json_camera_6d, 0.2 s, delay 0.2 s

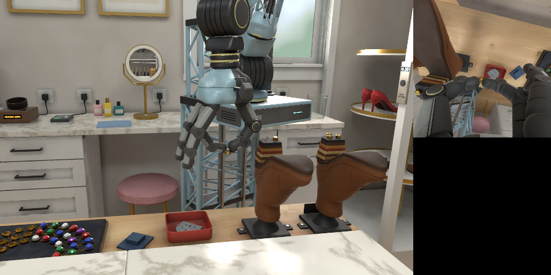R 43 28 718, 3 97 25, -94 11 -31, 4, tips 0 -17 159, 30 96 176, 0 10 160, -30 95 176. Camera 436, 1 -97 -24
{"arm": {"position": [0.043, 0.028, 0.718], "rotation": [0.326, 0.224, -0.919, -0.945, 0.111, -0.308], "gripper": 0.004, "thumb": [0.000, -0.017, 0.159], "index": [0.030, 0.096, 0.176], "middle": [0.000, 0.010, 0.160], "ring": [-0.030, 0.095, 0.176]}}

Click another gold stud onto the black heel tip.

{"arm": {"position": [0.112, -0.030, 0.773], "rotation": [0.090, 0.251, -0.964, -0.994, 0.087, -0.070], "gripper": 0.000, "thumb": [0.000, -0.009, 0.154], "index": [0.030, 0.095, 0.176], "middle": [0.000, -0.001, 0.153], "ring": [-0.030, 0.095, 0.176]}}
